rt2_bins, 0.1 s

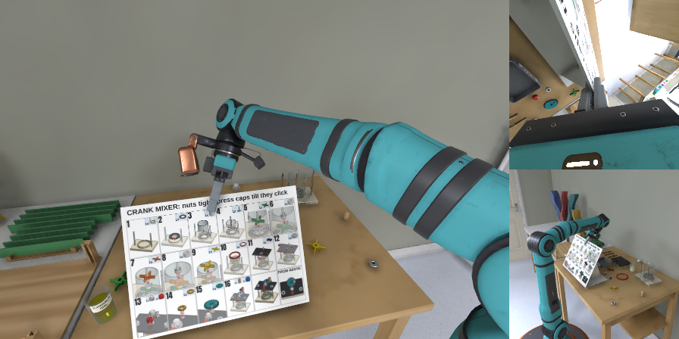R 375 388 1055, -55 23 -80, -83 -24 50, 3. Base. Camera -66 252 1393, 88 6 -47, 7 -100 -1

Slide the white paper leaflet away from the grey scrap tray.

0 126 120 128 128 129 126 254 128 128 128
